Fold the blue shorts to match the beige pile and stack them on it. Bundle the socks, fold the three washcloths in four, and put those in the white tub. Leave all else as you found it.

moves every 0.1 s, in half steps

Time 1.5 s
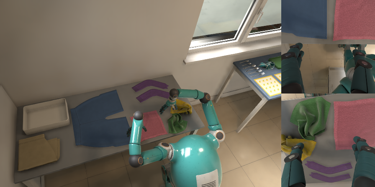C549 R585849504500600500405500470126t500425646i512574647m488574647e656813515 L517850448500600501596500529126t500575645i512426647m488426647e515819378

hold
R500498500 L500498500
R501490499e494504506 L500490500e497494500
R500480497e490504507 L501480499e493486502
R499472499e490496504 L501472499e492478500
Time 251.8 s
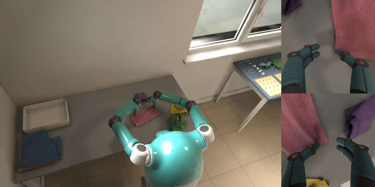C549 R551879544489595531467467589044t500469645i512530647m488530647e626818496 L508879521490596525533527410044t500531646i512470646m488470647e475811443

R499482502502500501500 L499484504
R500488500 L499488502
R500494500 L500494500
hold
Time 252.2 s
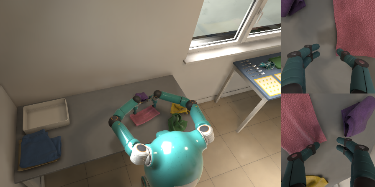C549 R551876544489594532468466588044t500469645i512530647m488530647e626817496 L508876522490596526533527410044t500531646i512470646m488470647e475810444

hold
hold
R503498499500494500500t500497500i500503500m500503500 L499494497
R503494497499486497500 L495490496
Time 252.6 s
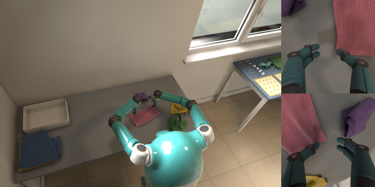C549 R551875544488594532465466587046t500468645i512531647m488531647e627817496 L508875522490596526533527410044t500531646i512470646m488470647e475809444

R504492495497478495500 L491486495498500499500
R504490493498474493500 L490484492496500499500
R506490494498470493500 L487482489496500499500
R506490494496466492500 L486480487496500499500
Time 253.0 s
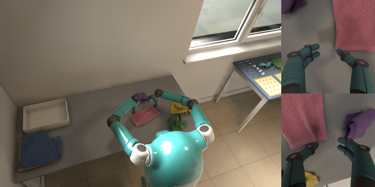C549 R552874543487595528449469580049t500466645i512533647m488533647e629815497 L506872520491597524533525409044t500531646i512470646m488470647e472807442

R506490494497464490500 L482480483494500498500
R507492492497464490500 L480480483494500498500
R505494491497466490500 L479482482494500498500
R504494493497466490500 L479482480
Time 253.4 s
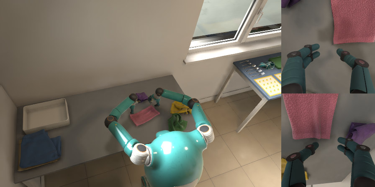C549 R553872541487597522425476562049t500466645i512533647m488533647e630813497 L501867516492598520533521408044t500531646i512470646m488470647e469805440

R506494494498466493500e503484503 L477484480496500499500
R507496492498466493500 L476484477494500498500
R505498491496464492500 L476484477494500498500
R505500491496464492500 L477488475494500498500
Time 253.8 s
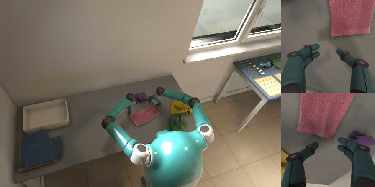C549 R555871539487598517410481540049t500466645i512533647m488533647e630810498 L496864511494598517533518407044t500531646i512470646m488470647e464802436

R504500493496466494500 L473488474494498498500
R504500493497466495500 L471486473494498498500e478498478
R505502491497464497500 L470486471494500498500
R505504491495464496500 L469488468494500498500
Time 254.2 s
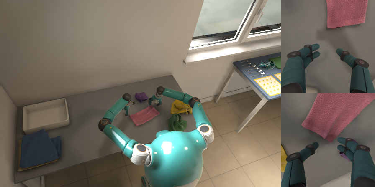C549 R556871538486598512403484518049t500466645i512533647m488533647e631810498 L491861505495599513534514407044t500531646i512470646m488470647e459801431

R504506493495464496500 L465486465492500497500
R503506492497464497500 L463488464492500497500
R505508491497464497500 L462488462494500498500
R505508491495464496500 L461488459494500498500
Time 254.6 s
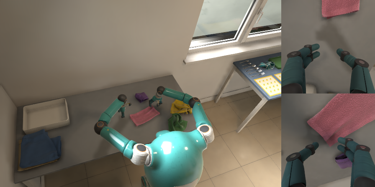C549 R557873535487599505401487489049t500466645i512533647m488533647e631810498 L482858496496600508534509407044t500531646i512470646m488470647e454799424

R505510491495464496500 L460490457492500497500
R503510492497464497500 L457492454492500497500
R504512493497466497500 L455490453494500498500
R503514491497466497500 L455490453494500498500
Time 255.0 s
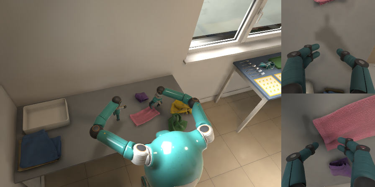C549 R558875534489599499408489463049t500466645i512533647m488533647e630811498 L472856486498600504534505406044t500531646i512470646m488470647e448797415

R503514491497468497500 L458492454494500498500
R503512492497470497500 L462494457495500496500
R501510496496476499500 L469494466494500498500
R501508496496482499500 L477498475
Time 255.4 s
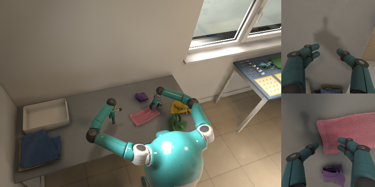C549 R558878532491599495417489446049t500466645i512533647m488533647e628812497 L465855478500600500534501406044t500531646i512470646m488470647e444794407

L487500487
L495500496
hold
hold
R500504500
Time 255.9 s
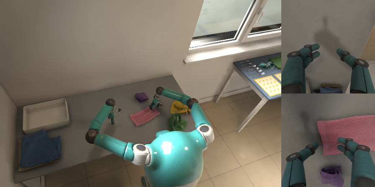C549 R558878532491599494418489444049t500466645i512533647m488533647e628813497 L464855477499600500534500406044t500531646i512470646m488470647e443794405

R500508500
R500512500
R498514499
R498518499
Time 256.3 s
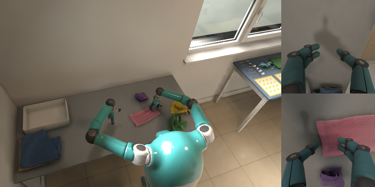C549 R558881532491599494418489444049t500466645i512533647m488533647e627814497 L464855477499600500534500406044t500531646i512470646m488470647e443794405

R500520500e498502499
R500518500
R498516499
R499518497
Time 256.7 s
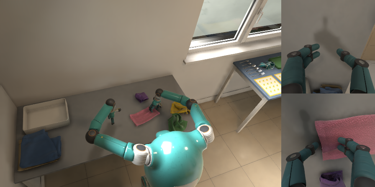C549 R558885531491599494418489444049t500466645i512533647m488533647e626815497 L464855477499600500534500406044t500531646i512470646m488470647e443794405

R499516497
R498512499
R498508499
R500506500
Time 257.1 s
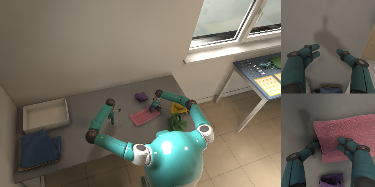C549 R558887531491599494418489444049t500466645i512533647m488533647e626816496 L464854477499600500534500406044t500531646i512470646m488470647e443794405

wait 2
R497504497499500502500t500505500i500495500m500495500
R493504496497500503500
R491504495496500505500i500495500m500495500
R491504495496498505500t500505500i500495500m500495500
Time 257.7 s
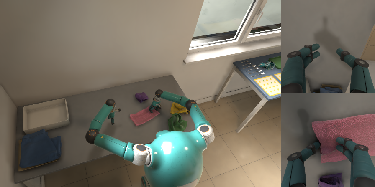C549 R557887531490599493418487444042t500469645i512528647m488528647e626817496 L464855477499600500534500406044t500531646i512470646m488470647e443794405

R492504493496498505500i500495500m500495500
R492504493496500505500t500505500i500495500m500495500
R494506494496500505500t500505500i500495500m500495500
R496506494496500505500i500495500m500495500
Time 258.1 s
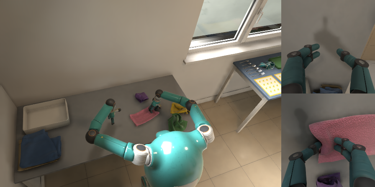C549 R555887530487599491419484444033t500473645i512523646m488523646e626817496 L464855477499600500534500406044t500531646i512470646m488470647e443794405

R496506494496500505500t500505500i500495500m500495500
R493506496496500505500i500495500m500495500
R495506496496500507500t500504500i500495500m500495500
R496506494t500504500i500495500m500495500
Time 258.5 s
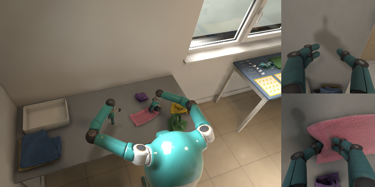C549 R554887529483598489420480444022t500477645i512517647m488517647e626818496 L464855477499600500534500406044t500531646i512470646m488470647e443794405

R496506494496500505500i500495500m500495500
R495506496494500504500t500504501i500495500m500495500
R497506497494500504500i500495500m500495500
R497506497496500505500t500504501i500495500m500495500
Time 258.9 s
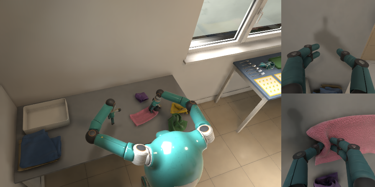C549 R553887529480597486420476445013t500482645i512512647m488512647e627819495 L464855477499600500534500406044t500531646i512470646m488470647e443794405

R497508495496500505500t500505500i500494500m500494500
R497508495496500505500t500505500i500494500m500494500
Rt500505500i500493500m500494500
Rt500501500i500493499m500493499
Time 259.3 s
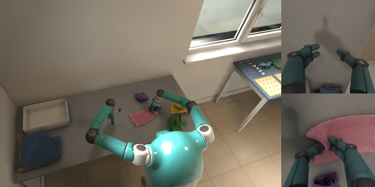C549 R553886528478596485421473445007t500484646i512508648m488508648e627819495 L464855477499600500534500406044t500531646i512470646m488470647e443794405

Ri500492498m500492498
Rt500513495i500488495m500489495
Rt500525488i500481490m500482490
Rt500533482i500475485m500476486
